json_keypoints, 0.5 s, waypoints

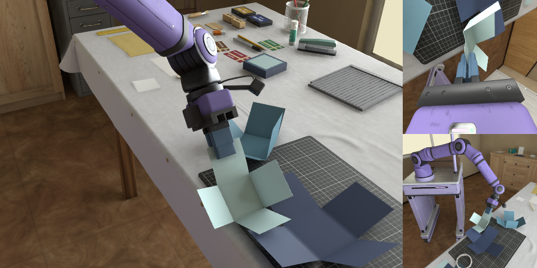R 686 524 856, 45 -43 -78, 56 -54 62, 2. Camera 827 -92 1319, -24 79 -56, 96 29 0
{"arm": {"points": [632.2, 575.7, 949.5, 680.0, 529.7, 849.0, 692.2, 517.9, 862.5]}}

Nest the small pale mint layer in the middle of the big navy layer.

{"arm": {"points": [685.3, 564.5, 1031.3, 729.2, 524.1, 926.7, 741.4, 513.0, 938.0]}}
